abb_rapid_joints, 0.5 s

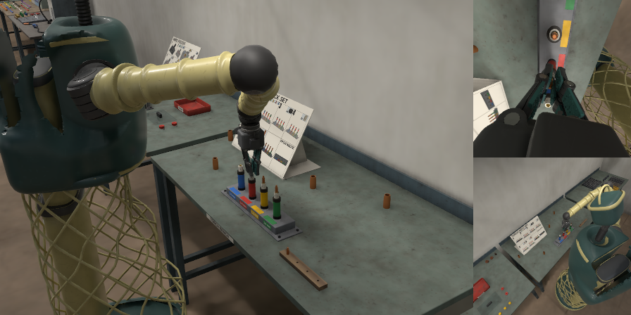R joints 108 39 51 129 84 61 -11, 538 -116 157, 0 0 -100, -99 -13 0, 8. Torso joints 819. Base. Camera 253 -1682 957, 13 89 -43, 98 -17 -5
MoveAbsJ [108.4,39.2,51.4,129.2,84.4,60.6,-11.2], vmax, fine, tool0;
g_MoveTo 8.4;
Set_torso [819.4];
Set_base [0.0,0.0,0.0];

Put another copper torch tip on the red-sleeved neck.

MoveAbsJ [107.7,39.9,52.2,129.6,84.0,61.4,10.2], vmax, fine, tool0;
g_MoveTo 0.1;
